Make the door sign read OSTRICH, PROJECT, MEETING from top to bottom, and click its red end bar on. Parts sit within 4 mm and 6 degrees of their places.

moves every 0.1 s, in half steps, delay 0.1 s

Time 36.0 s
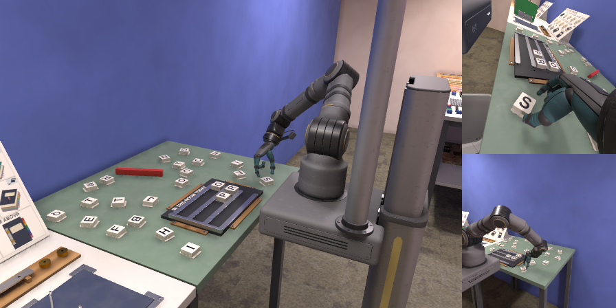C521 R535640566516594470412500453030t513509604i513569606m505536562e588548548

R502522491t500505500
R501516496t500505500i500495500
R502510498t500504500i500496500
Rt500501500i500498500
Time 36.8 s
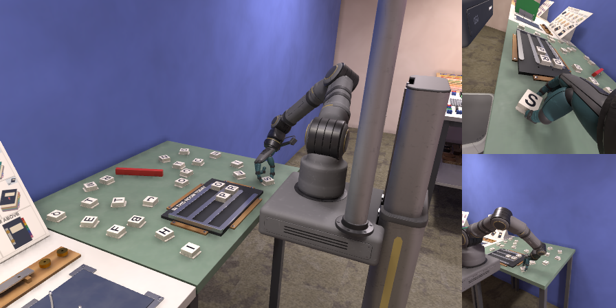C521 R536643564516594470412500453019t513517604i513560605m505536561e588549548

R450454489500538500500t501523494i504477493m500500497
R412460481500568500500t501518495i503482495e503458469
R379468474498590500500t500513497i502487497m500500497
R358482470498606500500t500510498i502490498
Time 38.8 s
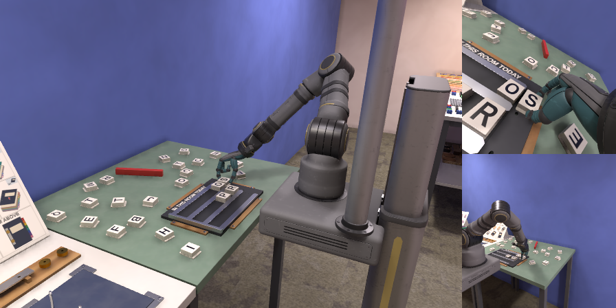C521 R498642555484594470411500545020t513516605i513561605m506537553e582542546

R488502474t500503500i500497500
Rt500501500i500499500
R496500493t500499500i499500500m500500499
R498500498t500499500i500501500m500500499
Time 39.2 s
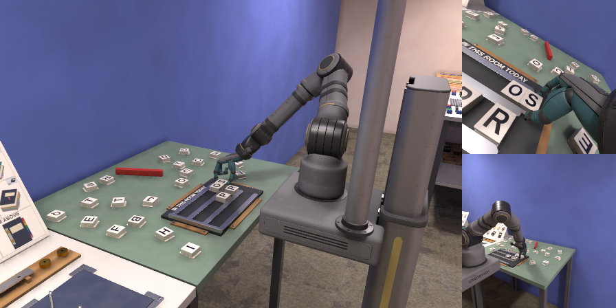C521 R496642551484594470411500545021t513516605i513561606m506537554e581542546

Rt500498500i500502500
Rt500498500i500503500
Rt500495500i500507500m500500502
Rm500500505
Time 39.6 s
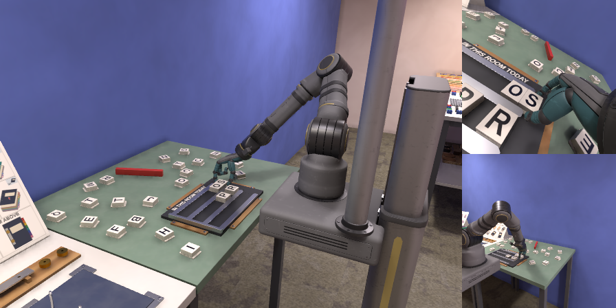C521 R496642550484594470411500545024t513514605i513563606m506537553e581542546

hold
Rm500500505
Rm500500505
hold
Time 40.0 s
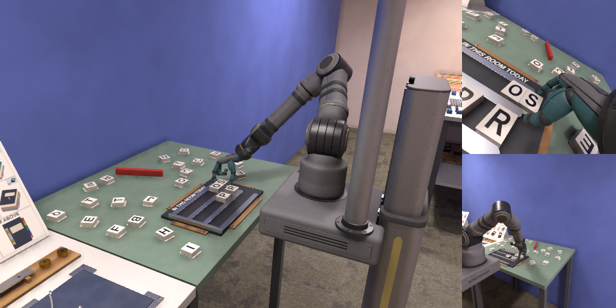C521 R496642550484594470411500545031t513510605i513569606m506537558e581542546

hold
R500480500m500500501
R496462501
R477452505503502497500
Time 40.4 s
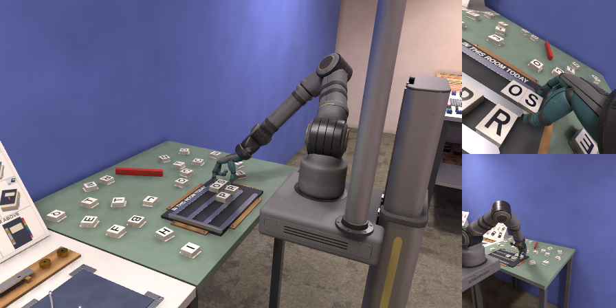C521 R496640551484594470411500545031t513509605i513569606m506537562e581540544

R451460509509502494500
R415476513518504490500
R390490512526506486500
R381500508529508485500
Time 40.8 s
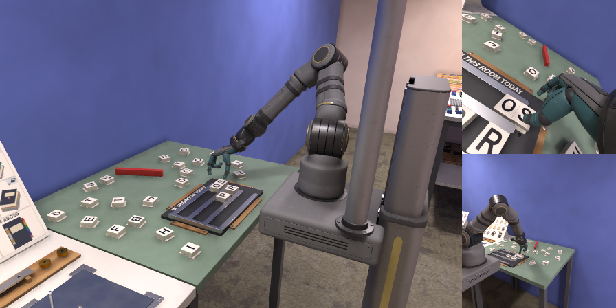C521 R487635552488596476412501547031t513509605i513569606m506537562e566533539

R386506505528508486500
R396510503528508486500
R406516503524506486500
R421522503522504489500
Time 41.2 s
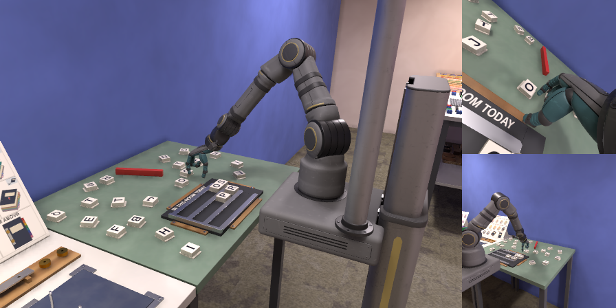C521 R469636553496599491414501550031t513509605i513569606m506537562e540531527

R443522503517504492500
R470516505
R488506503
hold
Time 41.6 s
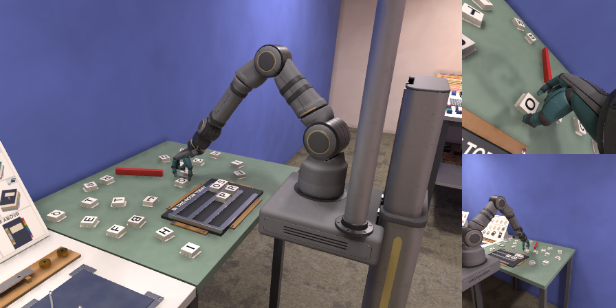C521 R459639554500600499415500552031t513509605i513569606m506537562e529533520

hold
hold
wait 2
R502500502
R504500501
